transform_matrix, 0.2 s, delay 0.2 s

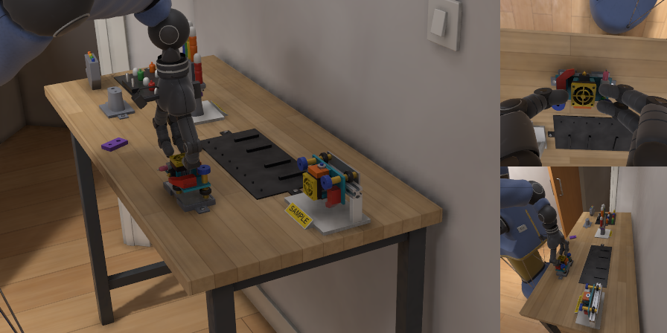R 600 -175 82, 1 1 -100, -21 98 0, 46, tips 0 -35 158, 15 33 160, -15 33 160. Base. Camera 450 -1667 759, 17 89 -42, 98 -21 -5
matrix: -0.978 -0.210 0.009 0.600 -0.210 0.978 0.005 -0.175 -0.010 0.003 -1.000 0.082; gripper: 0.046; thumb: 0.000 -0.035 0.158; index: 0.015 0.033 0.160; middle: -0.015 0.033 0.160
base: 0.000 0.000 0.000

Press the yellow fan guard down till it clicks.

matrix: -0.978 -0.210 0.009 0.600 -0.210 0.978 0.005 -0.175 -0.010 0.003 -1.000 0.094; thumb: 0.000 -0.035 0.159; index: 0.015 0.034 0.160; middle: -0.015 0.034 0.160
